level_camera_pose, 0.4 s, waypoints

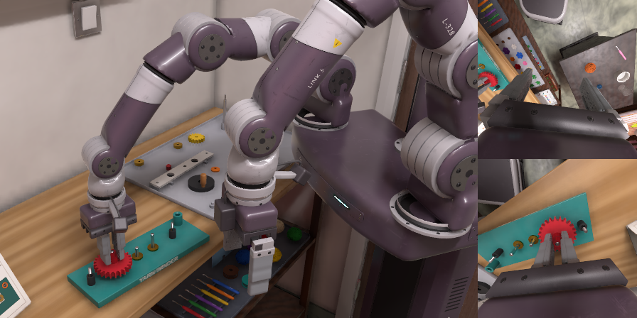R -223 681 812, 0 100 1, -79 0 -62, 18. L 33 510 599, 0 100 0, 36 0 -93, 94. Base. Camera 743, 2 48 87, 100 -5 0
R444670453500600501421500438018 L508627400500600500536500407094 B500500500

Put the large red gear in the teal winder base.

R444673453500600501421500439000 L508628400
